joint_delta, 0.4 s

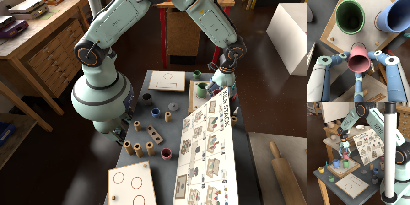R joints -2 42 89 0 44 -7, 556 19 114, 0 0 -100, 99 16 0, 49, tips 0 -32 146, 28 17 146, -29 17 146. Torso joints 312. Base. Camera 386 -554 705, -18 62 -76, 98 18 -9

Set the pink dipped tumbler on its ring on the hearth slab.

R500504499501497499485t500511496i488492495m513492495 B500500500
